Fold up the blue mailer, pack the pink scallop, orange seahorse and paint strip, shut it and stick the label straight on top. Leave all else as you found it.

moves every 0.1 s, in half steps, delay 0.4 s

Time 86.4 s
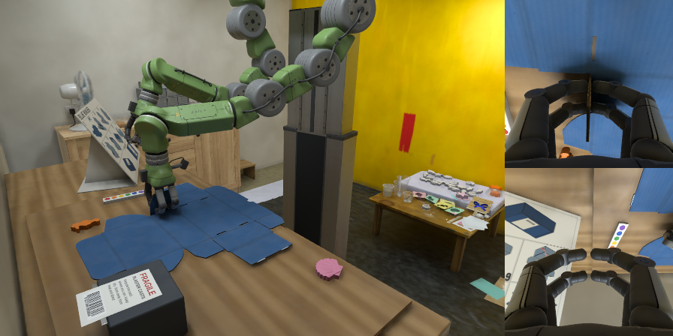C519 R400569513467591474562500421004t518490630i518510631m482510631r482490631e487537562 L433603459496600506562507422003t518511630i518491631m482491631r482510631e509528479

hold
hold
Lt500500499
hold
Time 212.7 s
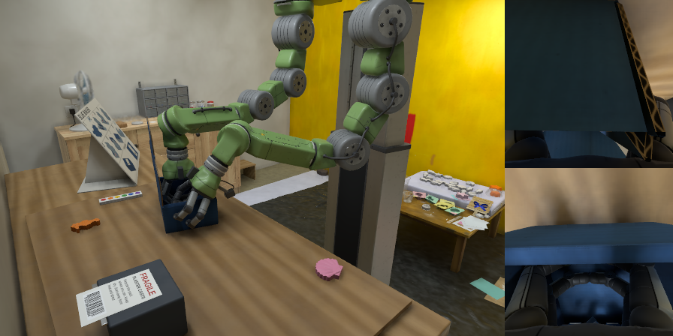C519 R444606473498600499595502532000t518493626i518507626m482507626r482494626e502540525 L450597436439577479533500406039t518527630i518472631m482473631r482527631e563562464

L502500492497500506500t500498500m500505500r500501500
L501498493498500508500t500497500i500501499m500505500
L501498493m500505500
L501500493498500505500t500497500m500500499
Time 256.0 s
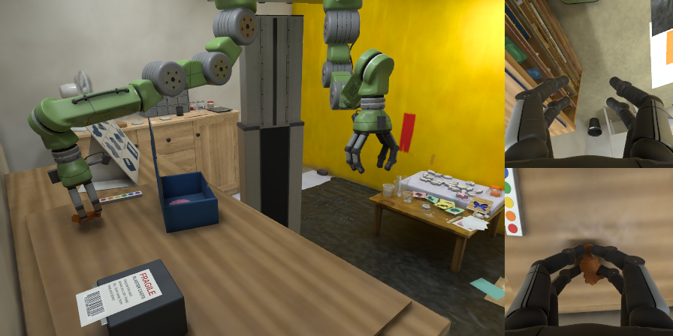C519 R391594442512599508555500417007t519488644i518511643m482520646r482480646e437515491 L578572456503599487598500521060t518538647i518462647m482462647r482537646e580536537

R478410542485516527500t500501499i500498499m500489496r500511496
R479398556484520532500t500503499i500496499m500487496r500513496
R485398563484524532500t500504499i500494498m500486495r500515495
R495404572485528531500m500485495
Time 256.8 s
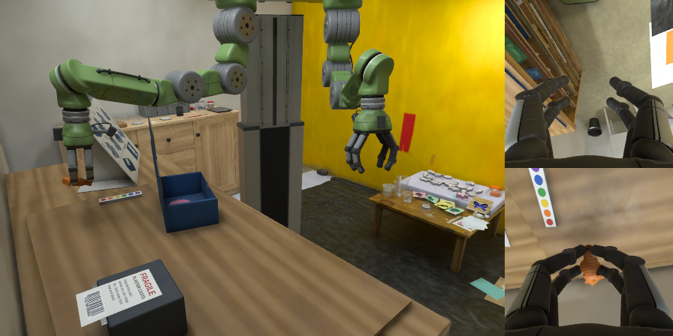C519 R386571452488599495543501410005t519489643i518510643m482519646r482481646e449522507 L578572456503599487598500521060t518538647i518462647m482462647r482537646e580535537

R535444602489534509500
R538454605489534504500t500502500i500496499m500488496r500513496
R540458608488532500500i500496498r500514495
R543468609486528496500r500513495
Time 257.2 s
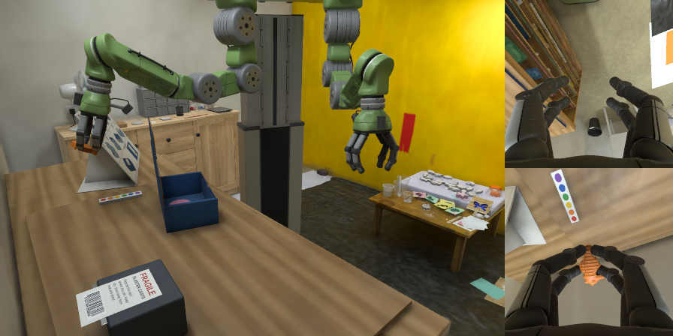C519 R388555468470595491521498402005t519489643i518510643m482519645r482480646e461525520 L578572456503599487598500521060t518538647i518462647m482462647r482537646e580535537

R543474609485526494500t500501500i500498499m500489497r500512496
R542480612484524493500t500499500i500499500m500491497r500510497
R544484611482522489500i500500499r500509497
R559496596478522485500t499498500i500501500m500492497r500508497
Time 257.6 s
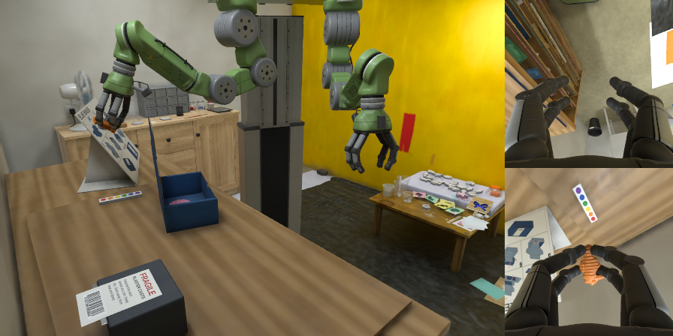C519 R396544489463592490499489401005t519489644i518510643m482519645r482480646e473527532 L578572456503599487598500521060t518538647i518462647m482462647r482537646e580536537

R575510572472522479500
R588528526470516476500t500501500i500498500m500490497r500511497
R594542484469510474500t500503499i500495498m500487495r500514495
R591554453474502474500t500504498i500494497m500485494r500515494
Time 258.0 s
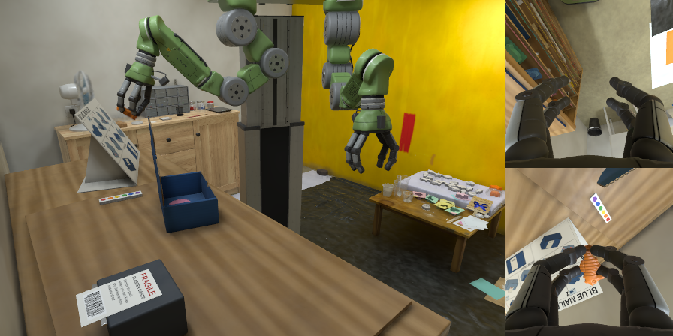C519 R405540511465592485482477404005t519489644i518510643m482519646r482480646e483530540 L578572456503599487598500521060t518538647i518462647m482462647r482537646e580536537

R584558441476496474500t500503499i500495498m500486495r500515495
R574560435480488477500t500502499i500496498m500487495r500514495
R571562430485480477500
R565560424493472479500
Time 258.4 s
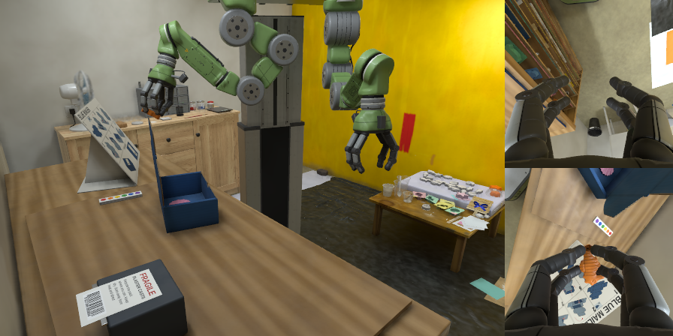C519 R422544517475592469467462414005t518489644i518510643m482519646r482480646e499531543 L578572456503599487598500521060t518538647i518462647m482462647r482537646e580536537

R561558417500468484500r500513495
R557556410509462488500
R552552404517458493500
R546548398526452497500m500488496
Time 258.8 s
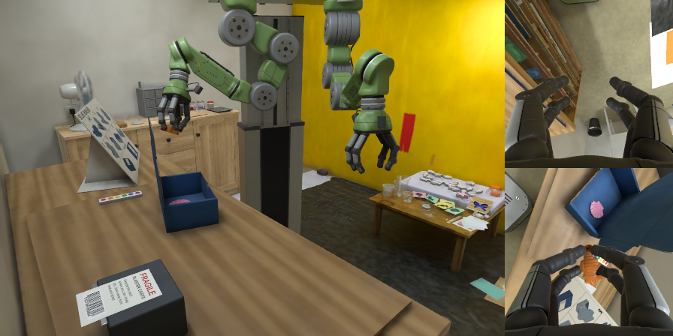C519 R438555503492589456466456417005t518489643i518510643m482519645r482481646e508536547 L578572456503599487598500521060t518538647i518462647m482462647r482537646e580536537

R542544396533450502500
R540540392538448506500r500514495e414494404 Le500498500
R540534395540448510500
R531524413533458509500
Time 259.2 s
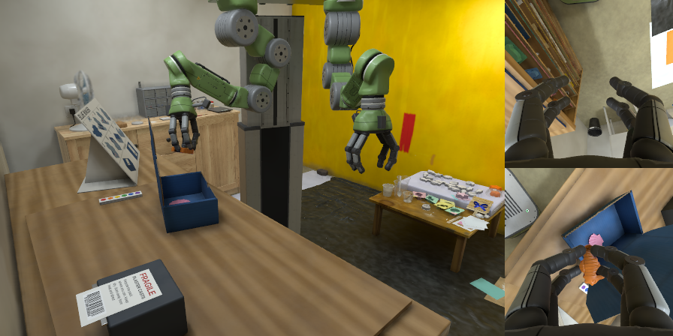C519 R450566485510592462485464408005t519489643i518510643m482519645r482480646e500539551 L578572456503599487598500521060t518538647i518462647m482462647r482537646e580536537

R525516442522470506500e479472427
R515506473509484504500e493484463
R506500494e499496489
Rt500501500i500498499m500490497r500511497
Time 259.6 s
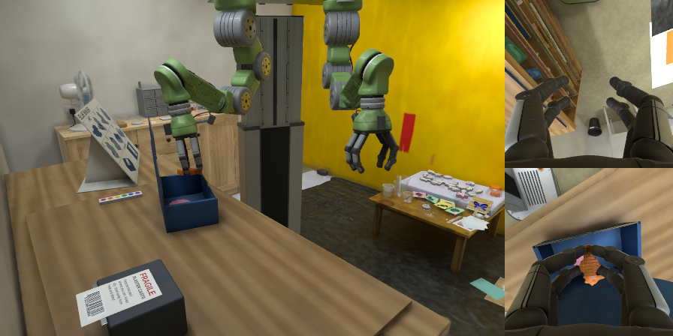C519 R457575465516598492520489403005t518489643i518510643m482519645r482481645e483537534 L578572456503599487598500521060t518538647i518462647m482462647r482537646e580536537

Rt500499500i500501500m500492497r500508497
hold
hold
R502500499i500499500m500491497r500509497
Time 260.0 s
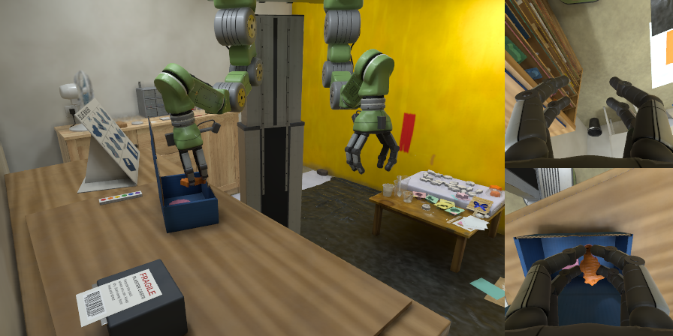C519 R460577457513599505533500406005t518489643i518510643m482519645r482481645e480533524 L578572456503599487598500521060t518538647i518462647m482462647r482537646e580536537

R502500499r500510497
R501500502
hold
hold
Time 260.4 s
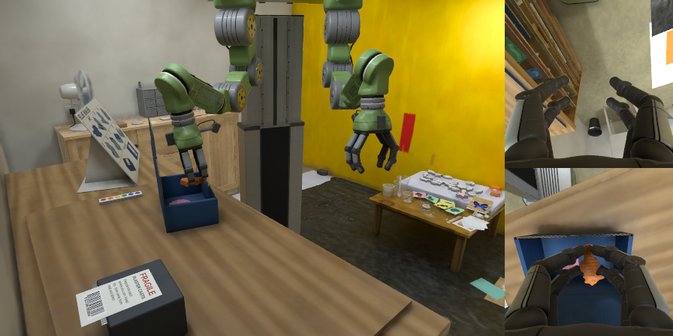C519 R460577457513599504533500406007t519488643i518511643m482519645r482480645e480533524 L578572456503599487598500521060t518538647i518462647m482462647r482537646e580536537

hold
R501510502
R501526502e501508502
R499544503
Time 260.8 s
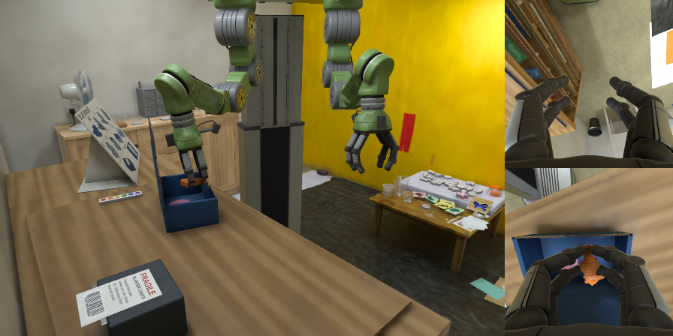C519 R460578457513599504533500406006t519488643i518510643m482519645r482480645e480534524 L578572456503599487598500521060t518538647i518462647m482462647r482537646e580536537

R499556503500498500500
R499562503
R499562503t500502500i500497499m500489496r500512496
R499552503t500503499i500495498m500487495r500514495
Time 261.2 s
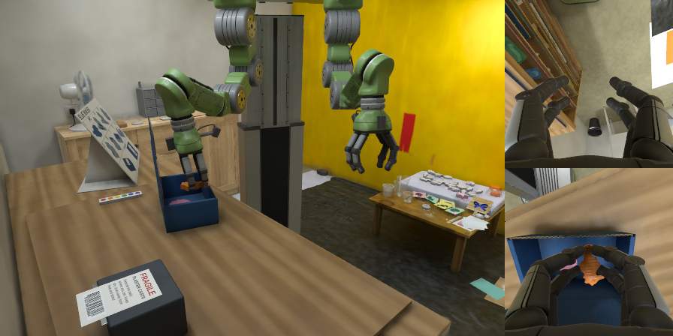C519 R460581457513599505533500406006t519488643i518510643m482519645r482480645e480535524 L578572456503599487598500521060t518538647i518462647m482462647r482537646e580535537

R501540502t500504499i500494497m500485495r500516495
R501526502r500515495
R502520503t500499500i500499499m500491497r500509497
hold
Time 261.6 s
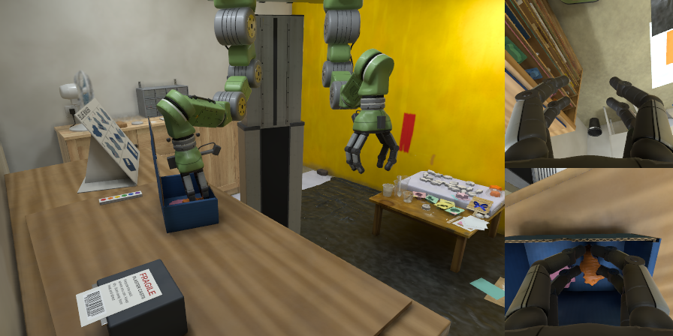C519 R460594457513599505534500406005t519489643i518510643m482519645r482480645e480541525 L578572456503599487598500521060t518538647i518462647m482462647r482537646e580535537

Rr500510497
Rt500502500i500497500m500489496r500513496
Rt500503499i500495499m500486495r500515495
hold
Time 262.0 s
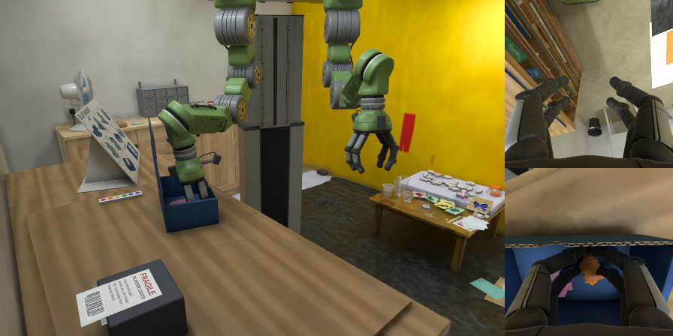C519 R460599456513599505534500406005t519489643i518510642m482519645r482480646e480544525 L578572456503599487598500521060t518538647i518462647m482462647r482537646e580535537

R502502503t500499500i500499500m500491497r500510496
R502498503t500491503i500509503m500501500r500500499
Rt500485503i500516504m500507501r500494501
Rt500485503i500518504m500508501r500493501
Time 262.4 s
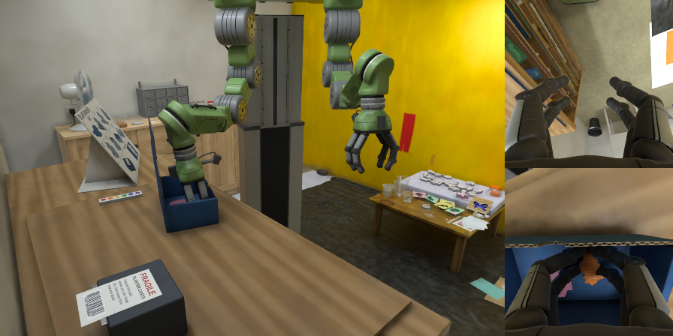C519 R460599456513599504534500406005t519489643i518510642m482519645r482480646e480544525 L578572456503599487598500521060t518538647i518462647m482462647r482537646e580535537

Ri500511502m500508501r500493501
R499494503t500497501m500504501r500497501
R499484503i500501500m500501500r500499500
R501470502
R502452503
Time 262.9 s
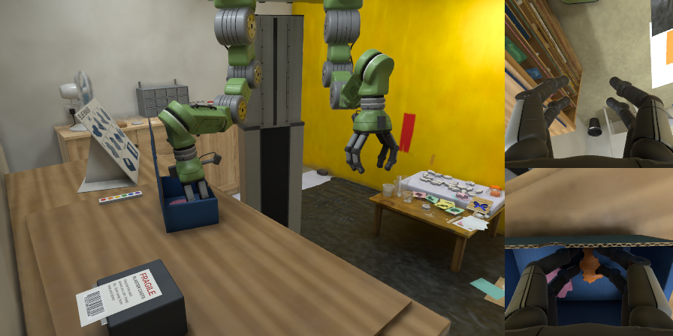C519 R460600457513599505534500406031t519476646i518523646m482524646r482476646e480544525 L578572456503599487598500521060t518538647i518462647m482462647r482537646e580535537

R501436502
R501426502
R501424502
R501436502
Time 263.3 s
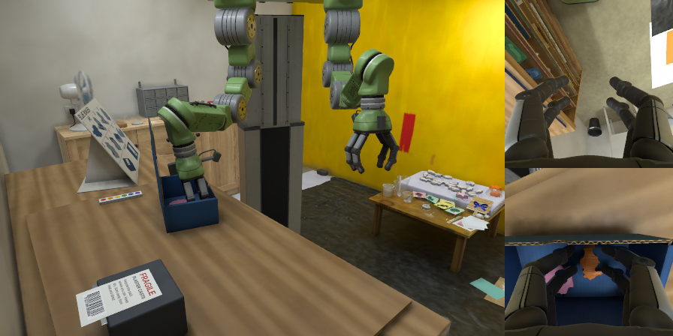C519 R460597457513599504534500406038t519473647i518527647m482527647r482473647e480542525 L578572456503599487598500521060t518538647i518462647m482462647r482537646e580535537

R501454502
R502476503
hold
hold
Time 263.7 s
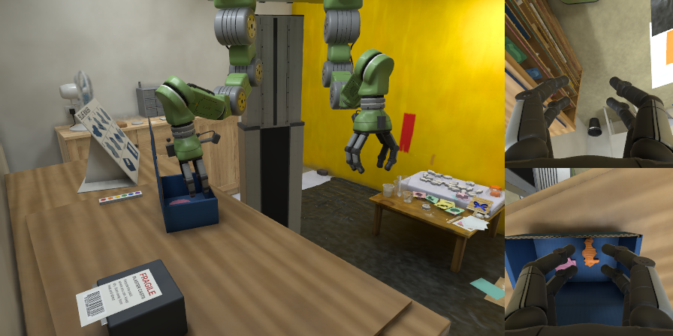C519 R460583457513599504534500406038t519473647i518527646m482527646r482473646e480535524 L578572456503599487598500521060t518538647i518462647m482462647r482537646e580535537

hold
hold
R499498503
R507498496500502500500t500495499i500505500m500505500r500494500 L509498504
